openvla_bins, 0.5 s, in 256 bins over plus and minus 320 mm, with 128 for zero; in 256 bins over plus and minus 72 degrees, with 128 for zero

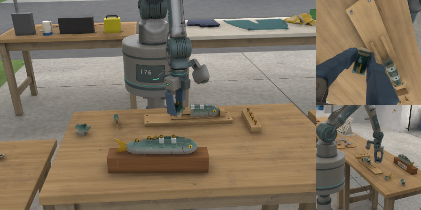R 81 18 1232, 2 90 44, 68 -33 65, 29. Base. Camera 631, -2 -90 -44

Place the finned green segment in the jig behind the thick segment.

131 124 149 126 65 96 66 128 128 128
